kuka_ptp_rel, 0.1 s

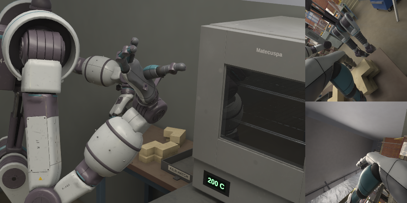R joints 3 16 30 140 -109 -70 129, 253 -580 1410, 22 -80 56, -90 6 43, 119, tips 21 -14 152, 30 130 154, 6 130 155. L joints 43 60 -55 117 93 -79 -112, 431 215 879, 25 -20 -95, 86 50 12, 108, tips 21 6 154, 29 -121 156, 6 -124 154. Torso joints 554. Base. Camera -157 -1570 1642, 36 88 -31, 93 -37 3

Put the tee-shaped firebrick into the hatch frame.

L: PTP_REL {A1 -0.26, A2 -0.23, A3 -0.14, A4 -0.44, A5 -0.31, A6 0.21, A7 -0.34}
L: GRIP(110.0)
L: SET_index({index_x 0.0, index_y 1.3, index_z -0.2})
